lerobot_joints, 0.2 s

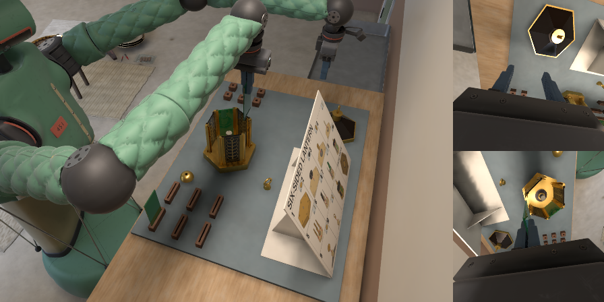R joints 121 30 -100 94 -63 95 -7, 761 -53 309, 0 -1 -100, -94 34 0, 2. L joints 110 19 -109 51 112 -92 10, 1031 168 208, 0 0 -100, -34 -94 0, 58. Torso joints 491. Base. Camera 740 -817 918, -4 66 -75, 100 2 -3
{"right_j1.pos": 121.3, "right_j2.pos": 29.7, "right_j3.pos": -99.6, "right_j4.pos": 93.8, "right_j5.pos": -63.3, "right_j6.pos": 94.8, "right_j7.pos": -7.2, "right_grip.pos": 2, "left_j1.pos": 110.2, "left_j2.pos": 18.7, "left_j3.pos": -109.2, "left_j4.pos": 50.9, "left_j5.pos": 112.2, "left_j6.pos": -92.3, "left_j7.pos": 9.7, "left_grip.pos": 53, "t1.pos": 491.2, "forward.pos": 0.0, "left.pos": 0.0, "turn_left.pos": 0.0}

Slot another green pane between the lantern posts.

{"right_j1.pos": 120.9, "right_j2.pos": 30.0, "right_j3.pos": -99.7, "right_j4.pos": 94.4, "right_j5.pos": -63.7, "right_j6.pos": 94.3, "right_j7.pos": -7.0, "right_grip.pos": 0, "left_j1.pos": 110.2, "left_j2.pos": 18.8, "left_j3.pos": -109.2, "left_j4.pos": 51.0, "left_j5.pos": 112.1, "left_j6.pos": -92.2, "left_j7.pos": 9.8, "left_grip.pos": 53, "t1.pos": 491.5, "forward.pos": 0.0, "left.pos": 0.0, "turn_left.pos": 0.0}
